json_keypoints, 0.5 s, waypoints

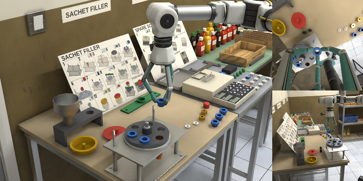R 479 -376 200, -1 0 -100, -100 -3 1, 26, tips 0 -21 198, 16 9 199, -16 10 199. Base. Camera 371 715 776, 16 -88 -44, -98 -18 -1
{"arm": {"points": [480.0, -376.3, 319.8, 502.2, -375.2, 199.6, 455.9, -376.6, 200.0], "thumb": [0.0, -21.4, 198.4], "index": [15.9, 9.3, 198.8], "middle": [-16.2, 9.7, 198.7]}, "base": [0.0, 0.0, 0.000]}

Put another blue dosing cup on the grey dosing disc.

{"arm": {"points": [556.5, -302.4, 294.9, 572.6, -302.2, 174.9, 540.7, -302.4, 174.9], "thumb": [0.0, -7.6, 194.4], "index": [-0.3, -1.4, 192.7], "middle": [0.6, -0.9, 192.4]}}
